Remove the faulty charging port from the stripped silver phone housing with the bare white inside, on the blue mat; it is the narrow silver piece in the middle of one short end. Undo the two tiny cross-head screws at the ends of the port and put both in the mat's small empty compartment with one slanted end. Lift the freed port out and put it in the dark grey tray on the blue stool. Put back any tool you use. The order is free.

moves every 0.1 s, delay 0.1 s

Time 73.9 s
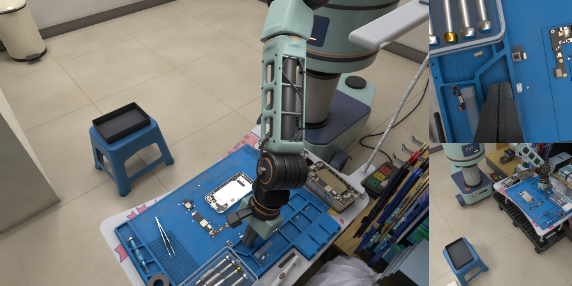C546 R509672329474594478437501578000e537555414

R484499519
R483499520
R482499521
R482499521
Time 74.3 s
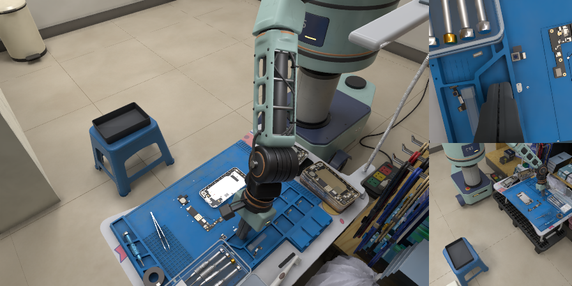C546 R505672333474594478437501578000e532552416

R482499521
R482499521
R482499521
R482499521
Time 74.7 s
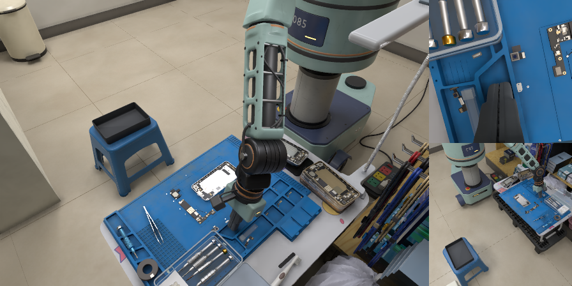C546 R500672340474594478437501578000e527549418

R482499522
R482499522e484491512
R483499522e484492512
R482499522
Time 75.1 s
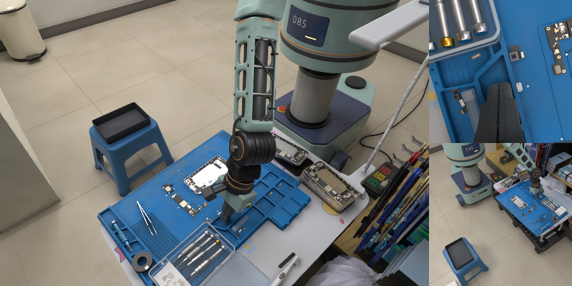C546 R496672345474594478437501578000e523546421

R482499521
R483499520
R487499515
hold
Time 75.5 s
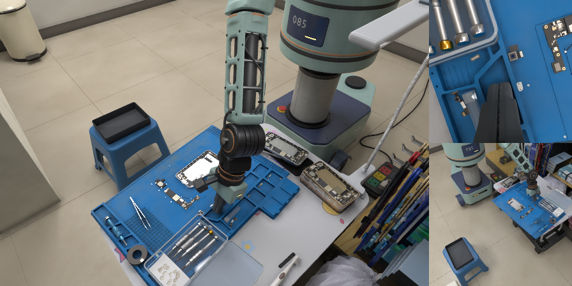C546 R491672350474594478437501578000e519544424

hold
R497499503
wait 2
R499497501
R500492499
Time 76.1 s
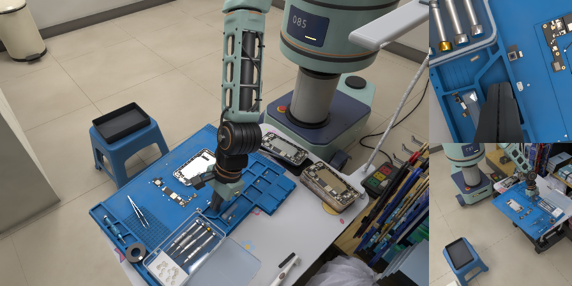C546 R491672351474594478437501578000e519544425

R500475499
R499459497500500501518
R495461487496500506500e502465494
R489472475491499511500e514479484
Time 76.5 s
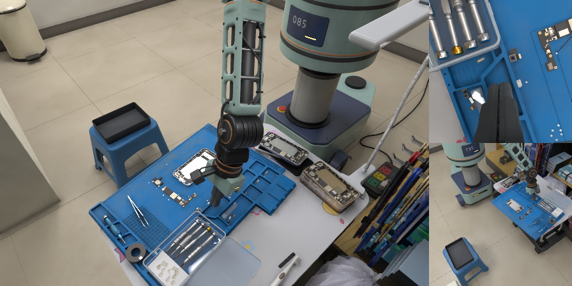C546 R490662349471593477437500578002e518535424

R486485464488499515500
R483491459486498517500
R483491456485498517500
R484492456484497518500
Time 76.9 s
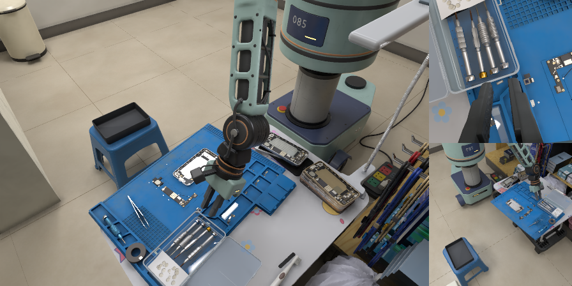C546 R485659339458584466436500577018e525535418

R484492456484498518500
R484492456484498518500
R483491456484498518500
R484491459484498518500
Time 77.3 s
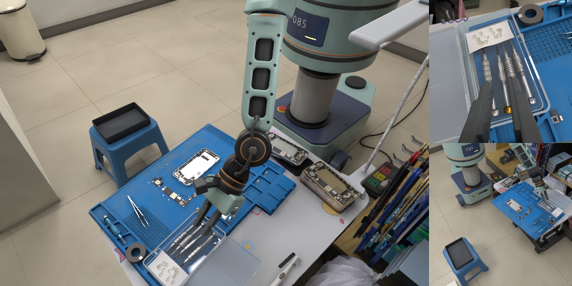C546 R480657326445569452434500575018e531545415

R488493470488498514500
hold
hold
R499498497
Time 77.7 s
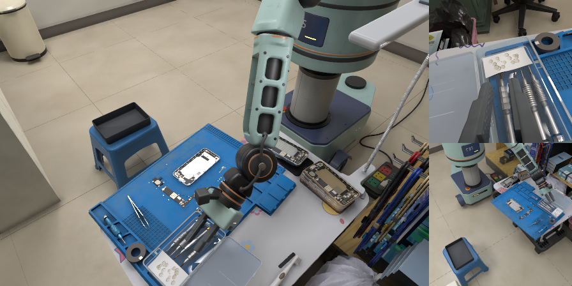C546 R477655318439556445433500574018e535554415

hold
hold
R501506501500499500500
R502513502500498500500
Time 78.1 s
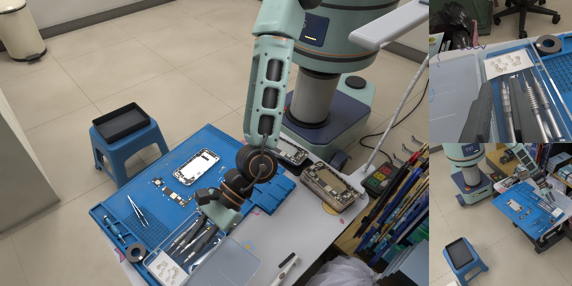C546 R477656318439556444433500574018e535554415

R504519503500497500500
R504520502500497500500
R503514502
R502509501500498500500
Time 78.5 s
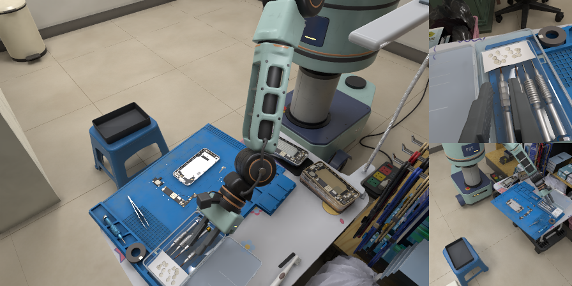C546 R478661319440556443431500572018e536560416

hold
hold
hold
hold
hold
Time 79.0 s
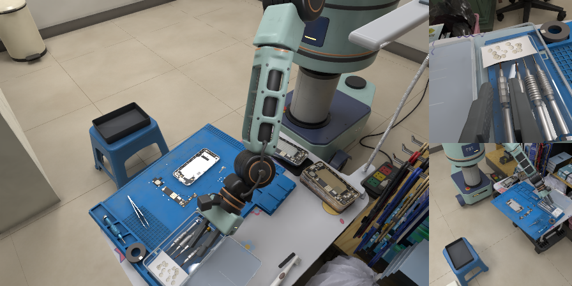C546 R478662319441556442430500572018e536561416

R500501500
R500502500
R500504500
R500504500
R501505500
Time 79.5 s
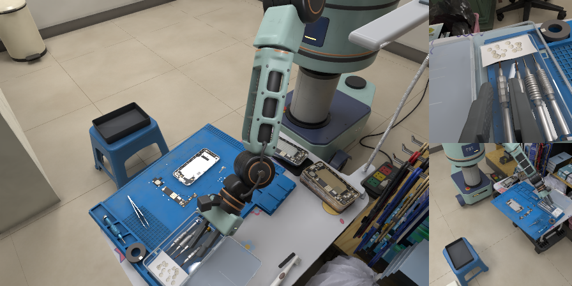C546 R478663319441556442430500572018e537562416

R501505500
R501505500
R500506501
hold
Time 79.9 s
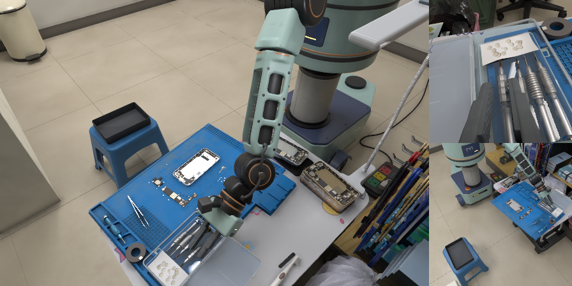C546 R479665319441556442430500572018e538564416

R500503501
hold
hold
R499500500500500500482
hold
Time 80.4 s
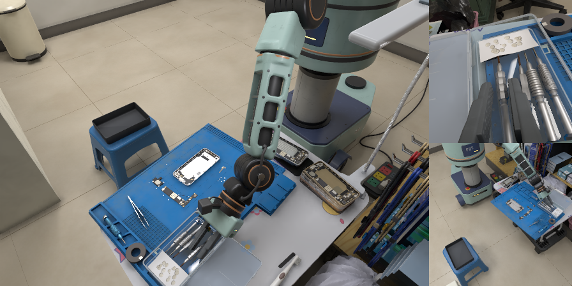C546 R478666319441556442430500572018e539565416

hold
hold
hold
hold
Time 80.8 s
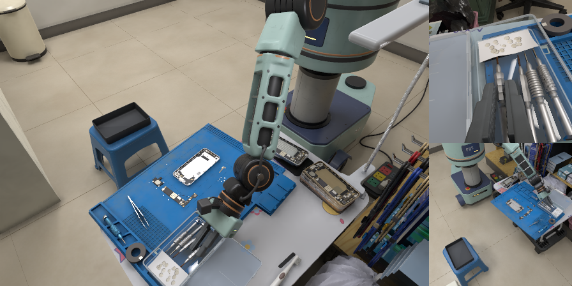C546 R478666319441556442430500572010e539565417

hold
R501497502
R502493503e491488501
R502481503e484473499
R501469502
R501460501
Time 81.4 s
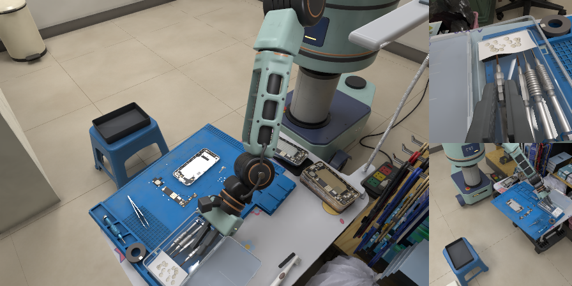C546 R479662320441556442430500572010e535559416

R500458500
R500468500
R500481501
R500492501
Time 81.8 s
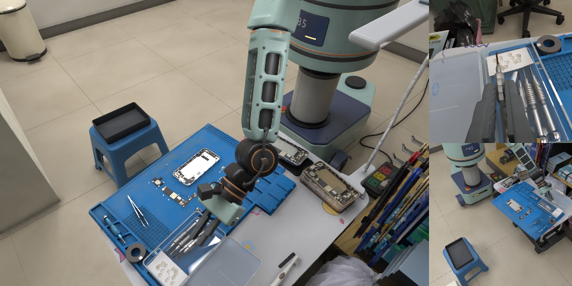C546 R479652320441556442430500572010e531547415

hold
hold
hold
R500496510505506493500
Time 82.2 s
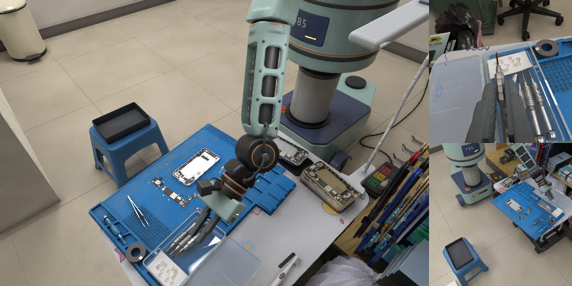C546 R479651320441556442430500572010e531546415

R500492521510511486500e492470500
R500488528514515480500e490460501
R502488532516516478500e488462504
R503487532516517477500
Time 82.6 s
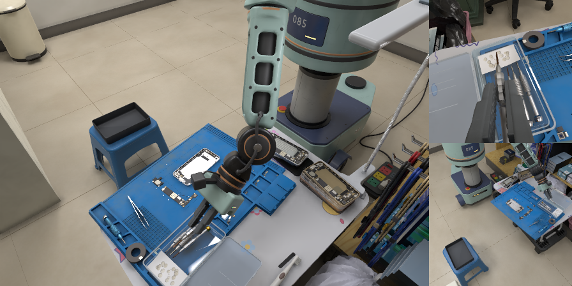C546 R478648328445573460442501581010e528537416

R505486533517517476500
R507488536515520474500
R509492538511523472500
R511496540508526471500
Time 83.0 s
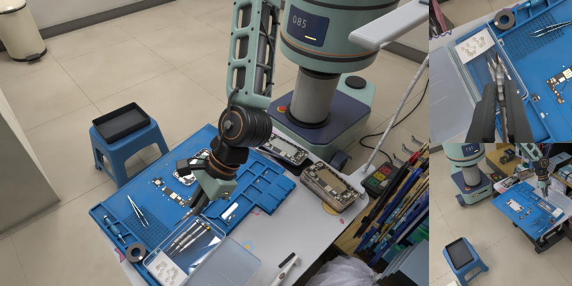C546 R480645339460590481461502592010e523531420

R510498540505529471500
R510498539504530471500
R510497539504531471500
R510497538504531471500
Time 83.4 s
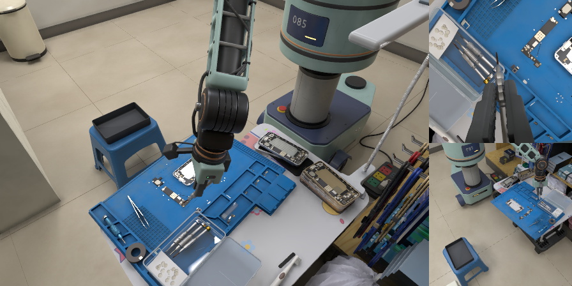C546 R483644350485599494492505600010e514531428

R511496538504531471500
R509500534501531471500e474518537
R507505530496531470500
R505512525491531470500
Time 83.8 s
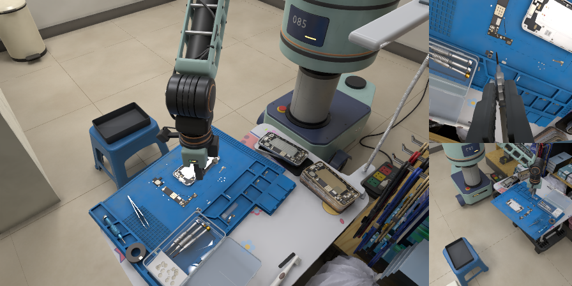C546 R485644360514599494526502597010e507535438

R503515522487532470500
R502515520486532471500
R501515520485533471500
R500516516488527476500
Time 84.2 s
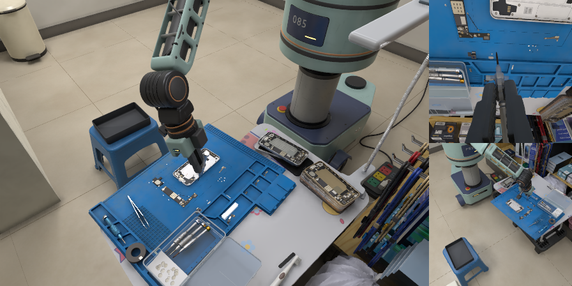C546 R486649366535590475553503584010e499546454

R500521511
R500521505
R501518502
R500511501499501499500
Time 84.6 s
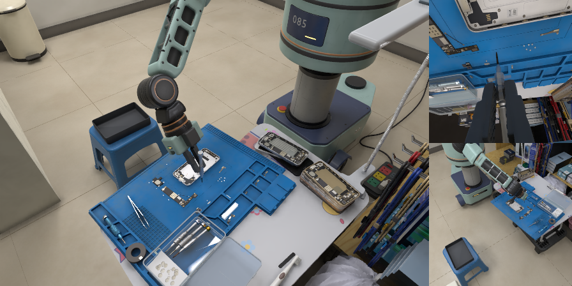C546 R486655369542583464566500575010e498555461

hold
R500502500
hold
hold
